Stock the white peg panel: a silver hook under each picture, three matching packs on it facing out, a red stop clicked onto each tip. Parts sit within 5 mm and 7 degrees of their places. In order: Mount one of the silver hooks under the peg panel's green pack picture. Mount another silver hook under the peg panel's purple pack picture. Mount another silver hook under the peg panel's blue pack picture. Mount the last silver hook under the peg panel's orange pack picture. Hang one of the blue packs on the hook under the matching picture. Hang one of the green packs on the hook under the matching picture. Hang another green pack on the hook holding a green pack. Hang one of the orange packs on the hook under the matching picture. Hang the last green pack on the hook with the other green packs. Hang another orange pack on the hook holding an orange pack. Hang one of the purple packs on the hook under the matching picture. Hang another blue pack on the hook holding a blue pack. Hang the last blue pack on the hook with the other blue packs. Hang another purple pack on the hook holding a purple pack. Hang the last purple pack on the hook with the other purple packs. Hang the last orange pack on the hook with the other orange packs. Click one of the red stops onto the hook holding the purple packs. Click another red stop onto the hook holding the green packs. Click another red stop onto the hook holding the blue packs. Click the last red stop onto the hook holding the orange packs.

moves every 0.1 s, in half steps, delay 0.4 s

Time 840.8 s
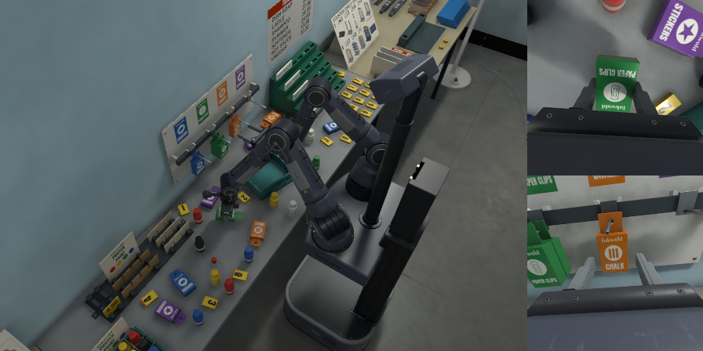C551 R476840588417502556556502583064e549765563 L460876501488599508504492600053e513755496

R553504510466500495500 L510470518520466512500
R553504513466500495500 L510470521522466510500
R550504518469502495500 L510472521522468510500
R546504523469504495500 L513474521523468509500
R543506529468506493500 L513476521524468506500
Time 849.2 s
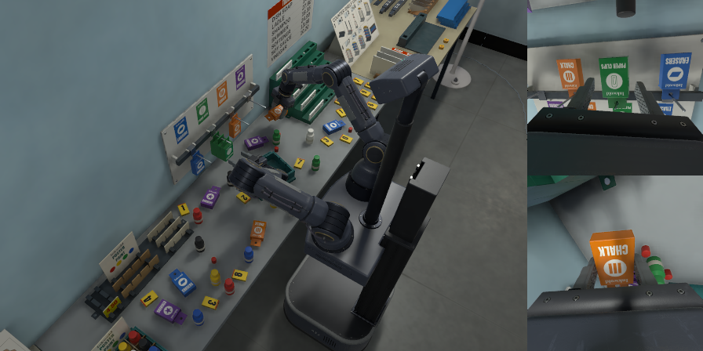C551 R514863639473596502563519424053e568763588 L468842550428519567431484430064e484772469

R509476443506524529500 L482512470476516494500
R507478444503524529500 L479512473478516495500
R507480447502522527500 L479512473479514494500
R505482448501520526500 L479512476480514496500
R502482451501518526500e567518545 L482512479480514496500
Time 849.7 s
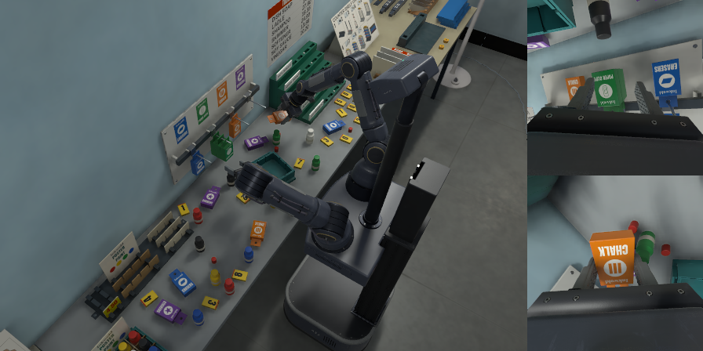C551 R517856624452586516536537414053e583748580 L465845541439537570421474445064e490762455

R498480449501518528500 L480514477480514496500
R493478443500518531500 L478514477478514495500
R491478437502518533500 L476516475478516495500
R487480435500518534500 L473516478478516495500
R482482439499516535500 L475518477478516495500
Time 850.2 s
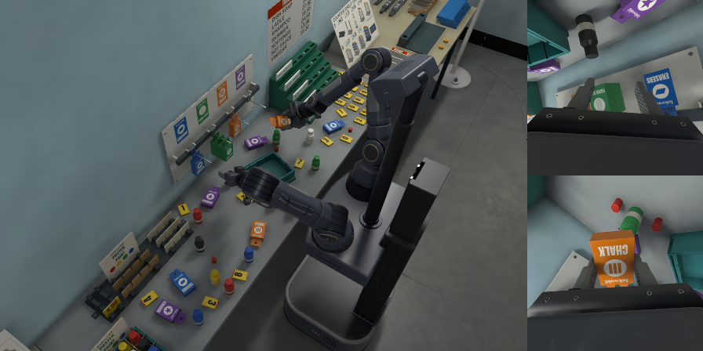C551 R518851610436571530507544411053e605748589 L459849534451553569413468463064e495756446

R478482440497516537500 L475520480476516494500
R475482443499516535500 L475520480476516494500
R469484445499514535500 L476522481478516495500
R463484450497514537500 L476522481478514495500
R457486456497512537500 L476526484478514495500
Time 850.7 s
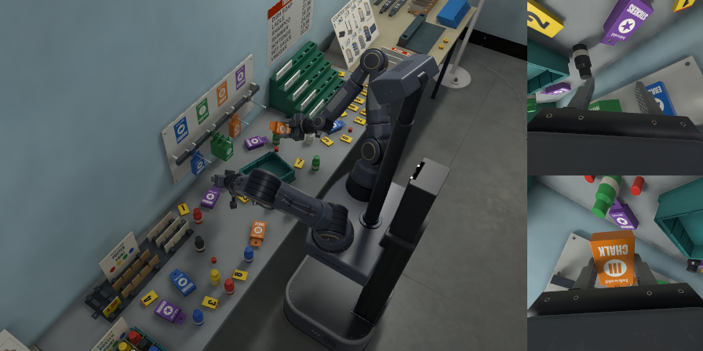C551 R514846594423550541480541411053e601758599 L452854529464569563407467483064e496755444

R451486461497512537500 L477526488475516495500
R446488470497510537500 L480530488476516494500
R442488481497508539500 L482530492478516495500
R438490492497508539500 L485532492478516495500e478526529
R442490503497506537500 L490528498478516495500e480524533
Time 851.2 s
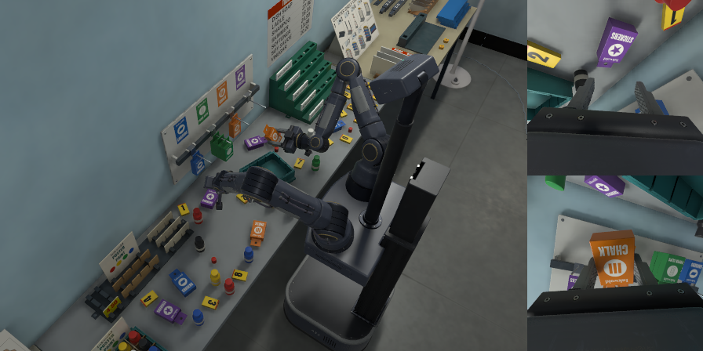C551 R503843581417525549458529414053e578777605 L445861525475583551405470503064e493758450

R448490510496504538500e469562500 L496526498478516495500e483520536
R462490514497502534500e480556504 L500518500482514497500e489516533
R478492514498502528500e486542502 L500512500486510499500e494512526
R490494506498500520500 L502506499492504499500e496508517
R497496503 L502500499494502500500
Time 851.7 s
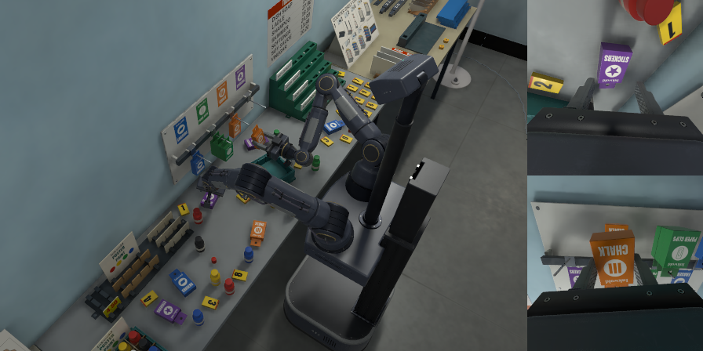C551 R487840580416498554446509416053e564794604 L441869523486592536405477523064e489763458

hold
L501498502500500500500
hold
hold
hold
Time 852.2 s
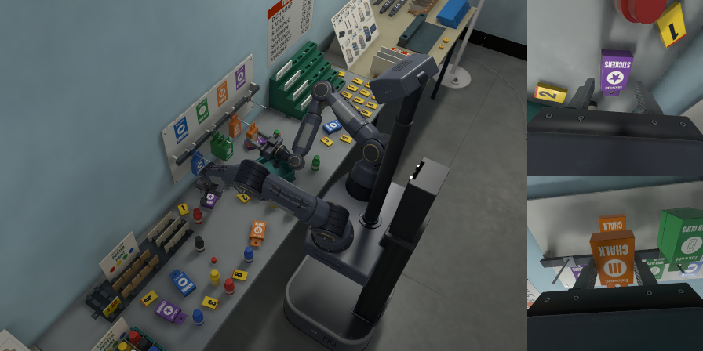C551 R484840582418486555445500417053e562800604 L441871523489595529407480529064e488764461

L503498500
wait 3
R495496504 L501504502
R489496509 L501512504
R486496512500502500500 L501522507
R488498510 L499526508
R488498508 L499528508
R487498509 L499526508
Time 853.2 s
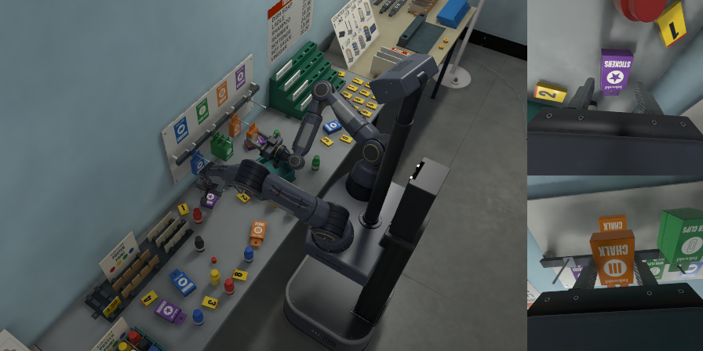C551 R483839582418486555445500417053e562800604 L441872524489595529406480529064e488765462

R482498513 L501524507
R473498518 L500520506
R469496522 L501516504
R467496523 L501512504
R473498518 L501506502
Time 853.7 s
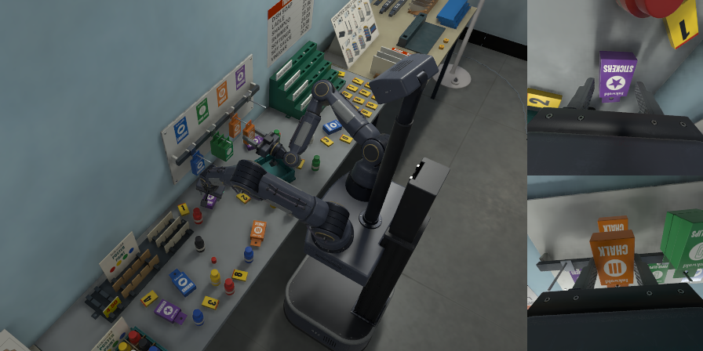C551 R479839585418486556444500417053e562800604 L441878526489595529406480529064e485769465

R481500511 L501504502
R491500505
hold
hold
R503498500500500500511 L502498499500500500486
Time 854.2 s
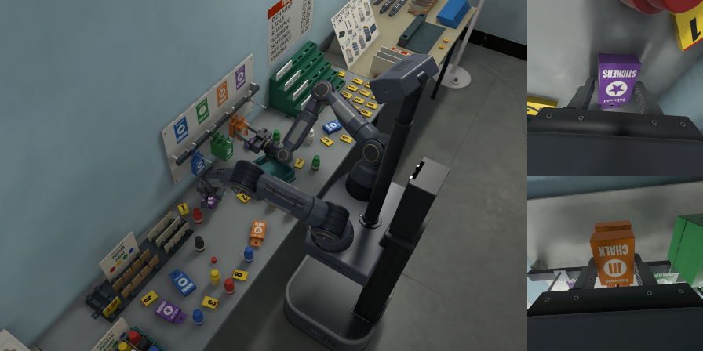C551 R471839591418486556444500417053e561800604 L440882527489595529406480529064e484772467

hold
hold
hold
L502496499
R510498494 L505486496
R521498487502500499500 L506474492
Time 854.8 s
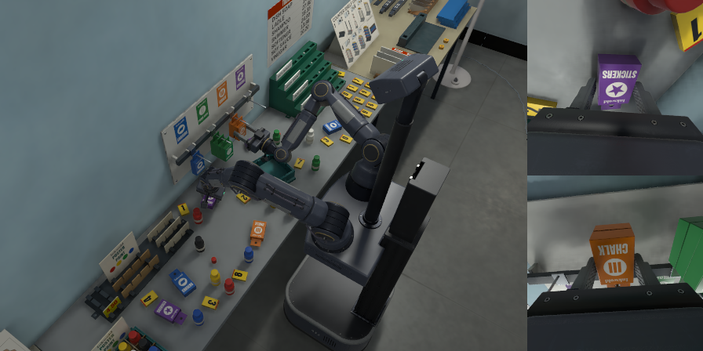C551 R470839591418486556444500417064e561800604 L440883527489595529406480529055e484772467

R537500476502500496500 L516454489
R552502471499500490500 L527438485
R565504484499500480500e525464508 L543436489503500500500
R575506504501502470500e541448515 L558438497505500503500
R573506527501502465500 L567446508514498507500
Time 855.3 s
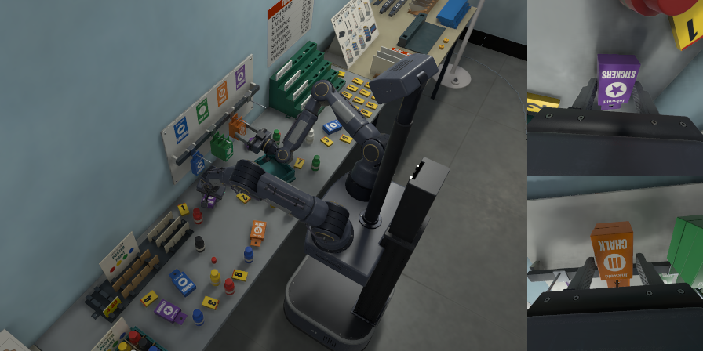C551 R474840589418487555444501417064e562800604 L442878526489595529406480529055e486768465

R569508541499500464500 L570452517523494512500
R564510548499498464500 L572460523532492512500
R563510552500496463500 L574462528534492513500
R561510550501496465500 L573466533535490510500
R561510550500496466500 L572470535536488508500
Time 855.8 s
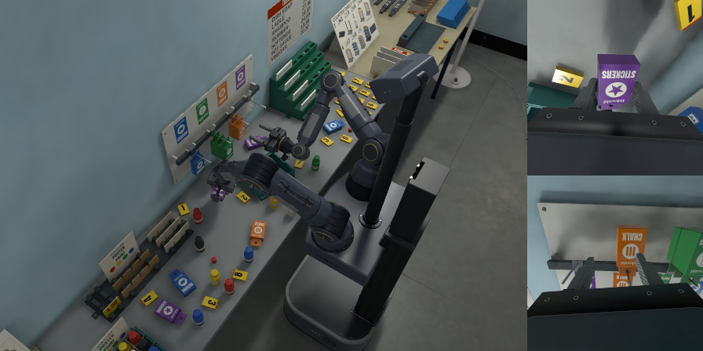C551 R491841591417508556446515417064e574787608 L456863526483591538407473525055e497754459

R563512549497494466500 L571472540535486507500
R564510548499494464500 L570472542536486506500e521490534
R567512548499492464500 L569474546535484504500e516496544
R566512546497492466500 L567476548534484503500e507504552
R567512545497490466500 L565476552534482503500
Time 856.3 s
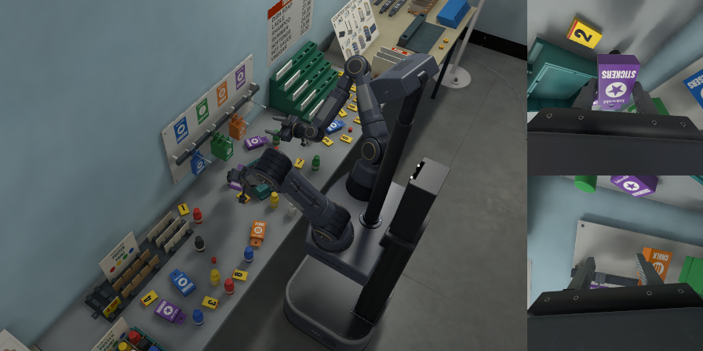C551 R505844603421532553455529416064e592771607 L473856534472575560408460507055e505747457

R568514542497490466500 L564476553535482501500
R568516539497488466500 L558480556534480500500
R569514538497488466500 L555482558534480500500
R574514537494486466500 L553482562533480501500
R572516535493486467500 L549482563533480501500e523542604
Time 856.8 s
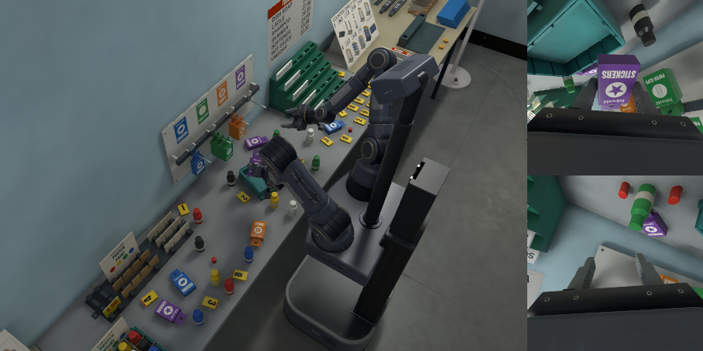C551 R523847615431556546473539412064e611755596 L491849546460553574411460480055e508747468

R573518533494486468500 L544484567533478501500
R573518530494484468500 L540484568533476501500
R574518528492484470500 L533486569531476502500
R576518527492484470500 L529488570531476502500
R582524525491484468500 L524488574531476502500
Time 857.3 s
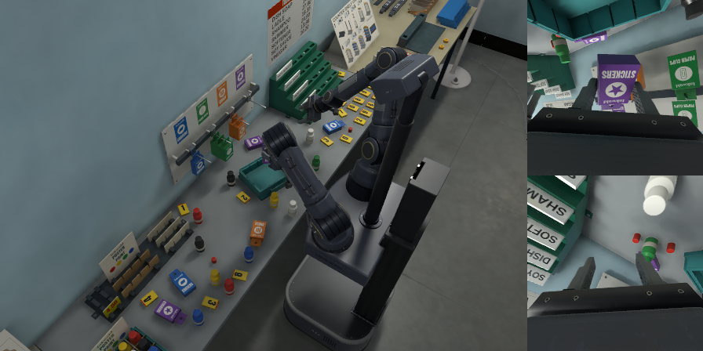C551 R541852626447577536495540408064e616745584 L504845563446531578416470454055e510755492

R582526525491484468500 L518488577530476504500
R579528522490484469500 L508490574528476505500
R578530520490482469500 L500492577528474508500
R574534516489482472500 L490492574526474509500
R570538511488482474500 L479492571525474510500
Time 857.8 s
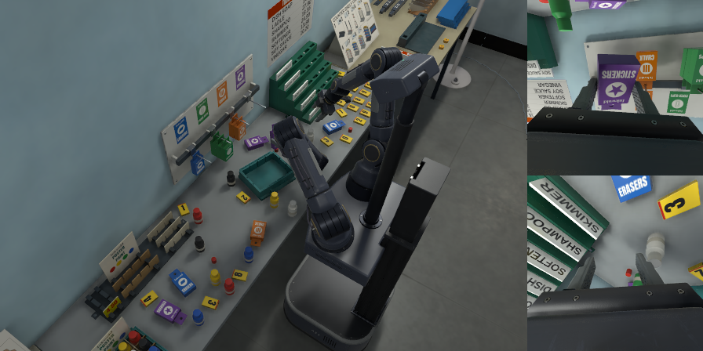C551 R561857633465591523519531407064e609742579 L512842582429509570430485430055e519769515

R556540507485482473500 L469490559523474512500
R542540503486482475500 L465490546522476513500
R523530499490484479500 L471492528516480513500
R510520497493490485500 L479494513510486512500
R505508496496494493500 L489494502507492508500
